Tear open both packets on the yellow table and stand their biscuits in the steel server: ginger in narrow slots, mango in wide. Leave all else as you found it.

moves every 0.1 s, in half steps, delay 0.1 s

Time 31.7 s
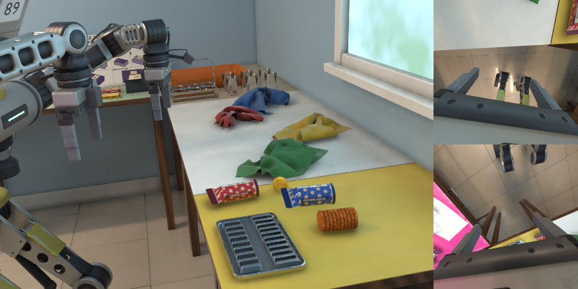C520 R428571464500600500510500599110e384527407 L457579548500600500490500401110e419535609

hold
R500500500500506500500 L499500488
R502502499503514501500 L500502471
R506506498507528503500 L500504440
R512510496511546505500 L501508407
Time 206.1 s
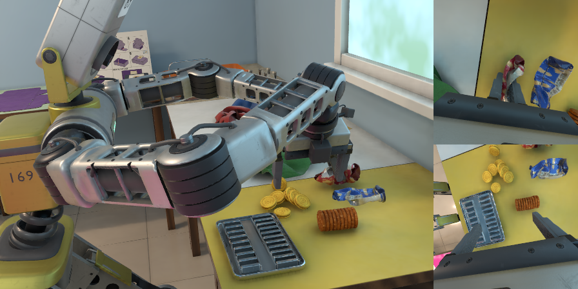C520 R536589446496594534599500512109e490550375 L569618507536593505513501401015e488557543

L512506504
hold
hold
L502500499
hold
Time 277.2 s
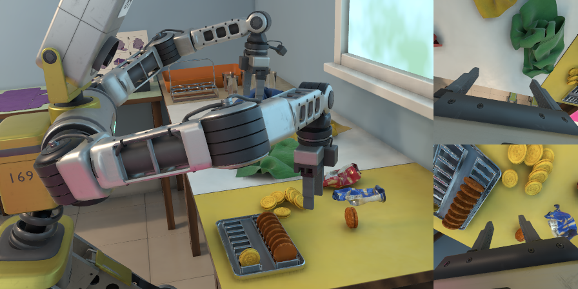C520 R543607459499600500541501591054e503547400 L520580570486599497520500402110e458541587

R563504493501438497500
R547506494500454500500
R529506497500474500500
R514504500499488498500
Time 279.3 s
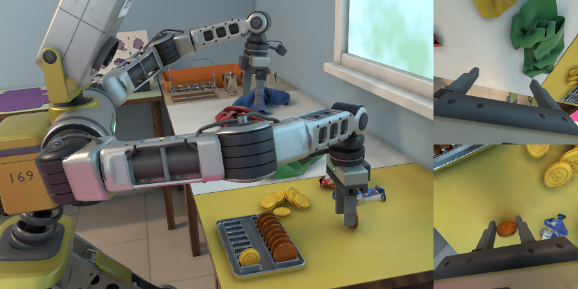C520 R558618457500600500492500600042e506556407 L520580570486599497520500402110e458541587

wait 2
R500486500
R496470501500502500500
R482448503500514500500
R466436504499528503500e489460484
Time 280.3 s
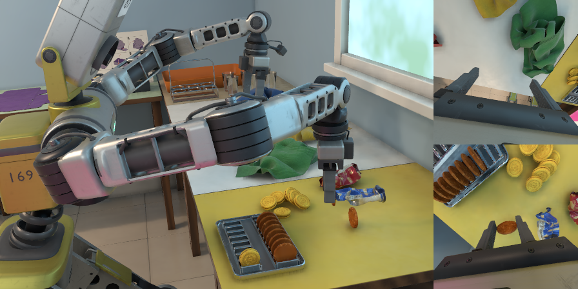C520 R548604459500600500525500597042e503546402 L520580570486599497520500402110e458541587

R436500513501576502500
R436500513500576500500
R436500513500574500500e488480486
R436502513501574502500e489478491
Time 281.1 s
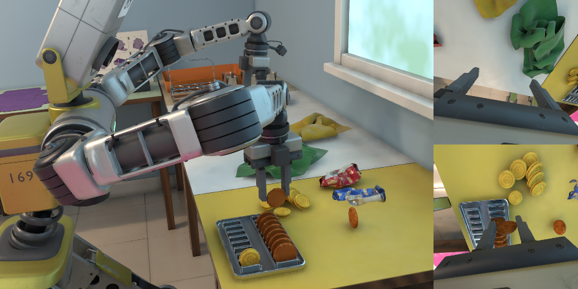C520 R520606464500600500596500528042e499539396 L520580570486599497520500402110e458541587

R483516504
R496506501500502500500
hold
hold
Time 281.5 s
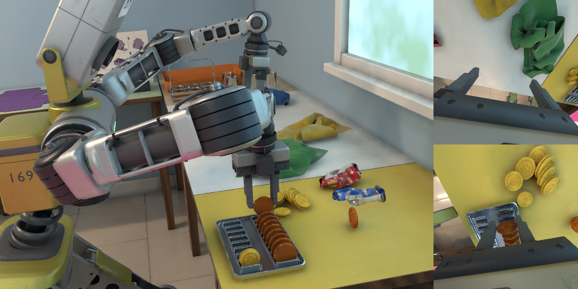C520 R516610465500600501598500518042e499540396 L520580570486599497520500402110e458541587

hold
R502502499
R501508497
R501514497498498501500
R500518500
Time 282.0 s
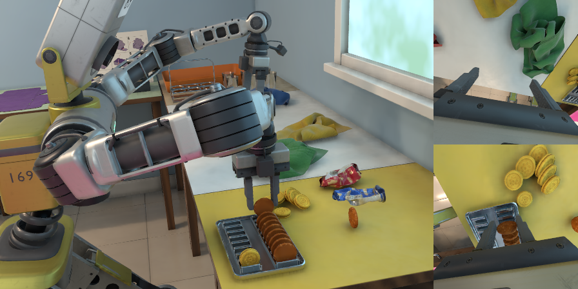C520 R516611465500600500598500518042e499540396 L520580570486599497520500402110e458541587

R501520502
R500522500
R500518500
R500514500500500500512
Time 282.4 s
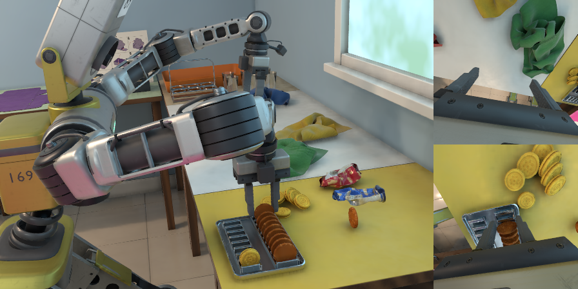C520 R516615465500600500598500519042e500542397 L520580570486599497520500402110e458541587

R500504500
hold
hold
hold
hold
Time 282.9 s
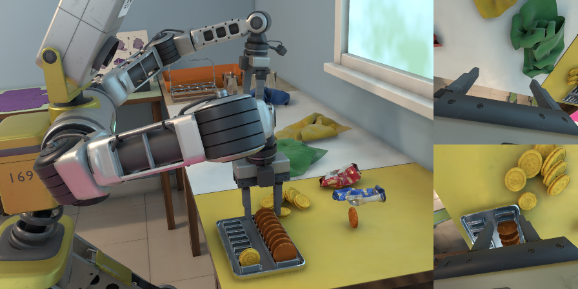C520 R516616465500600500598500519054e501543397 L520580570486599497520500402110e458541587

R501486502
R501474502500498500500
R513458501500486500500
R528452498500472500500
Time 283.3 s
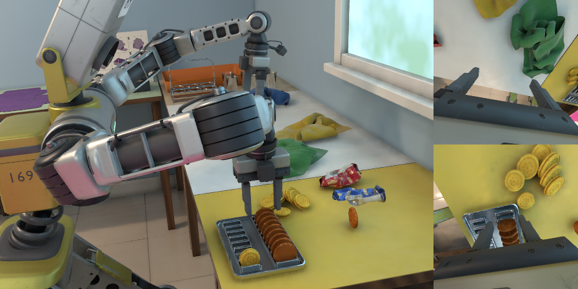C520 R516613465500600500598500521054e500542397 L520580570486599497520500402110e458541587

R547464494500454500500
R561484490500438500500
R569498487500430500500
R572500484500430500500e508512512
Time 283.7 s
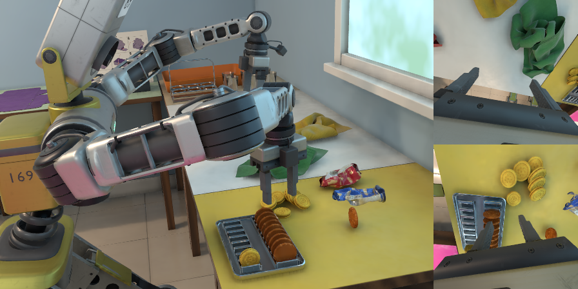C520 R527606464500600500584500555054e500542397 L520580570486599497520500402110e458541587

R573500486500430500500
R571500487499428498500
R570502486499428498500
R570500486500430500500
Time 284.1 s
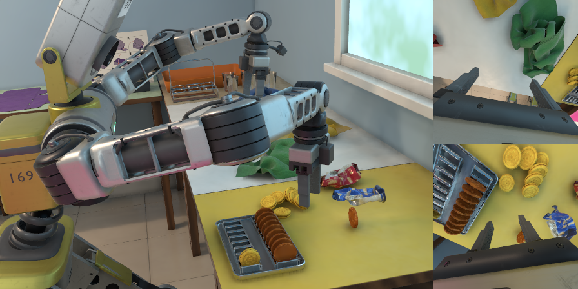C520 R542606461500600500545500589054e502545400 L520580570486599497520500402110e458541587

R571500487500432500500
R567502488499436498500
R549506490501454497500
R530506494502474499500
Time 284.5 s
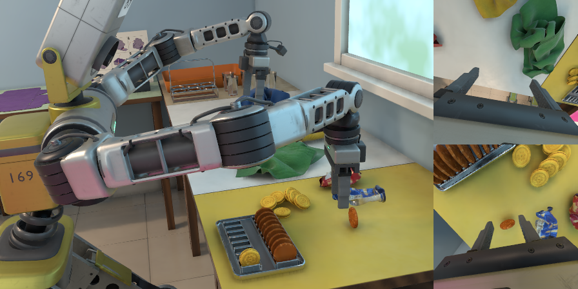C520 R557607458500600500500500600054e505550406 L520580570486599497520500402110e458541587

R515504497500488500500
hold
hold
hold
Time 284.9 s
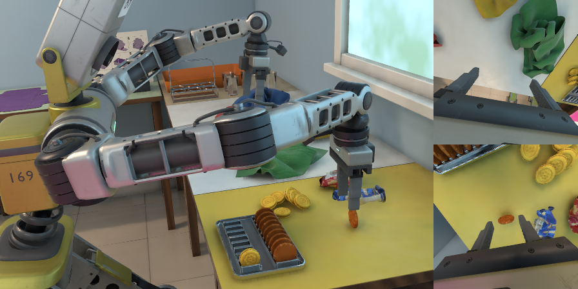C520 R559607458500600500492500600054e506551409 L520580570486599497520500402110e458541587

hold
R502512499
R502526499
R502540499
R503542501499500498500
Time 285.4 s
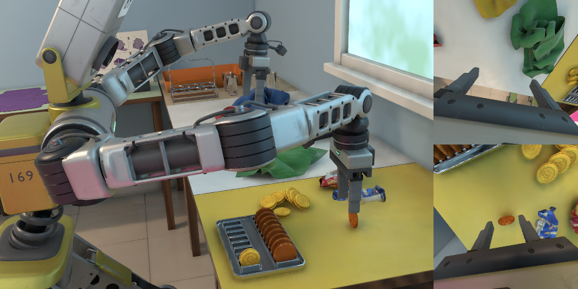C520 R559610457500600500492500600054e506552409 L520580570486599497520500402110e458541587

R503534501
R501522502
R500512500
hold
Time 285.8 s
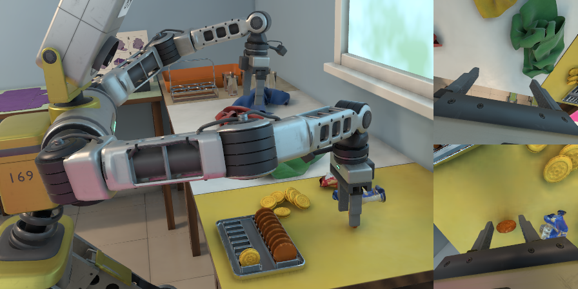C520 R560617457500600499492501600054e507556409 L520580570486599497520500402110e458541587

hold
R500500500500500500486
hold
hold
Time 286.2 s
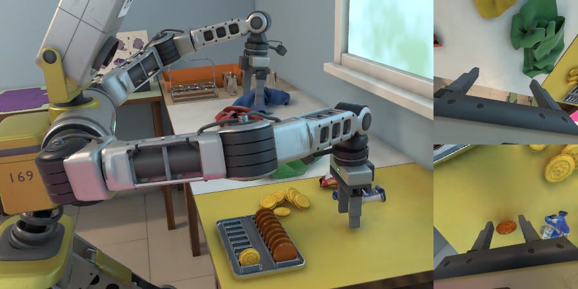C520 R560618457501600499492501600045e507556409 L520580570486599497520500402110e458541587

hold
hold
R500498500500500500497
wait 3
R499488498
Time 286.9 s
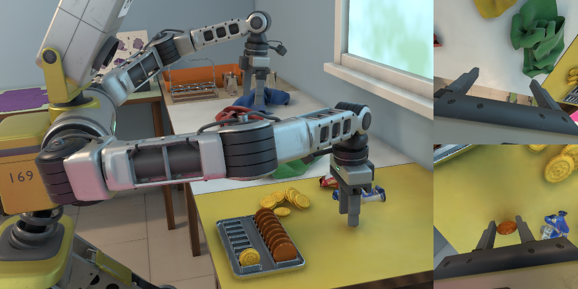C520 R560618457501600499492501600042e507556409 L520580570486599497520500402110e458541587

R494472499500504500500
R481448504500514500500
R465432509501528502500
R449442514503548501500e486454476
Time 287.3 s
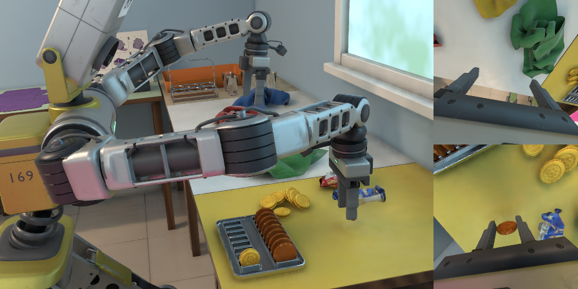C520 R558612457501600499497501600042e506553408 L520580570486599497520500402110e458541587

R436468517501566502500e485460474
R430488519501574502500e487476475
R432496521500576500500
R433500519500576500500
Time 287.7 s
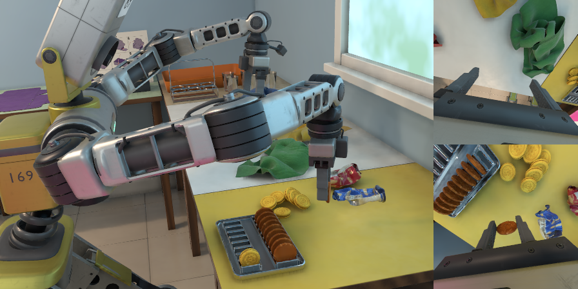C520 R546603461500600500539500592042e503545402 L520580570486599497520500402110e458541587

R433500519501576502500
R430500519501576502500
R430502519500574500500
R429514520500568500500e494480502
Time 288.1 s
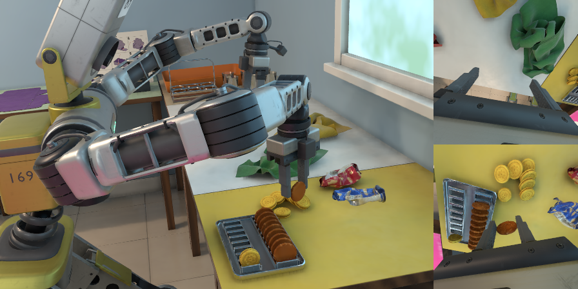C520 R531603465500600500582499558042e501542399 L520580570486599497520500402110e458541587

R432528521501558502500e496486505
R445532516501538502500e500494507
R464528511501520502500
R482516505
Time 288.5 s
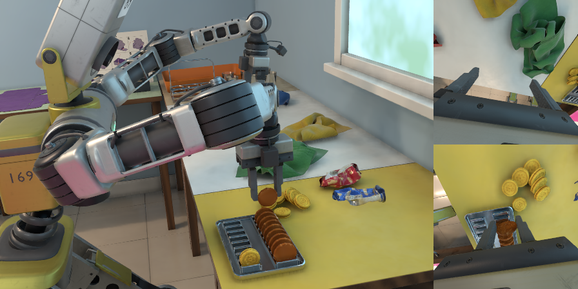C520 R517608469501600500598499521042e500539400 L520580570486599497520500402110e458541587

hold
R500502500
hold
hold
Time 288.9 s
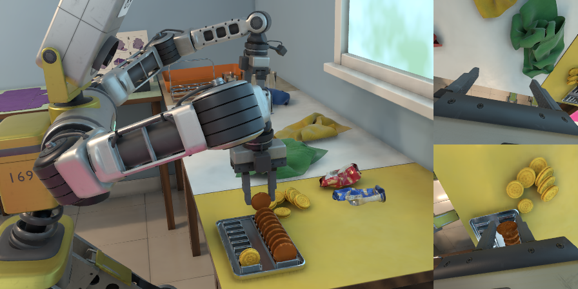C520 R515610469500600501598500517042e500539400 L520580570486599497520500402110e458541587

hold
R502502499497500499500
R502506499496498501500
R502512499497498499500
R500518500
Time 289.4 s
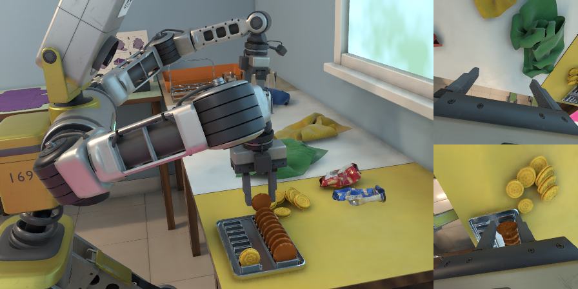C520 R515611469500600499598500518042e501539401 L520580570486599497520500402110e458541587

R500520500
R500522500
R500516500
R500514500500500500512
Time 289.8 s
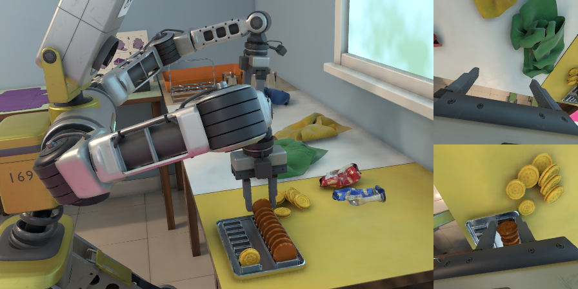C520 R515614469501600499598500518042e502541401 L520580570486599497520500402110e458541587

hold
R498502501
hold
R500500500
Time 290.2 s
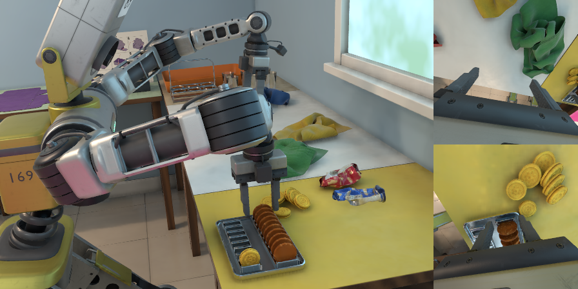C520 R515616469501600499598500518054e502542402 L520580570486599497520500402110e458541587

hold
hold
R501488502
R502474503499502498500
R505458507503512493500
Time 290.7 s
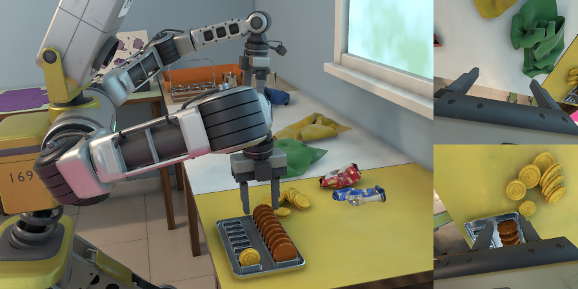C520 R515615469501600499598500518054e502541402 L520580570486599497520500402110e458541587

R510454510506526488495
R516464513512542482500
R521482517515556475500
R523494516515562473500e490472510
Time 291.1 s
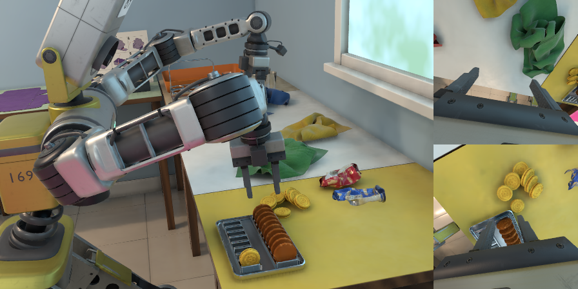C520 R518607472511599503599489494049e500537401 L520580570486599497520500402110e458541587

R523496516515562473500
R524496513517562471500
R524498513517564471500
R524496513517564471500
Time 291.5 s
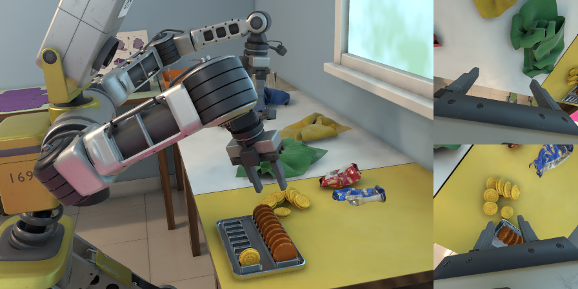C520 R523606475534594504582473449049e498531404 L520580570486599497520500402110e458541587

R522498511517564471500
R521496510517564471500
R523496509517564471500e502488559
R523496509515564473500e501492565
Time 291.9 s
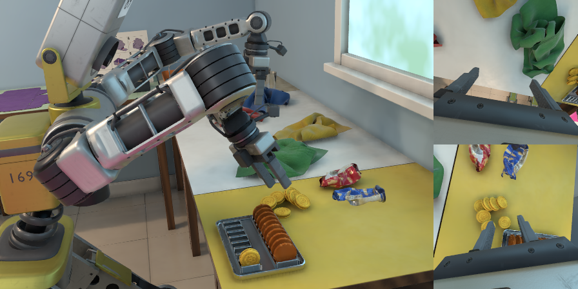C520 R528605477552585495543468416049e498529413 L520580570486599497520500402110e458541587

R520496508515564473500e501500565
R517498507517564471500e501506565
R517496507517562471500
R516496506517562471500
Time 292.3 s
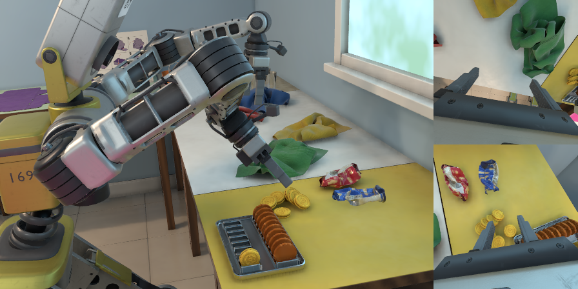C520 R532604479562575477494475403049e499528427 L520580570486599497520500402110e458541587

R516498506515562473500
R518506509515562473500
R521514512513558474500
R518518512511542480500
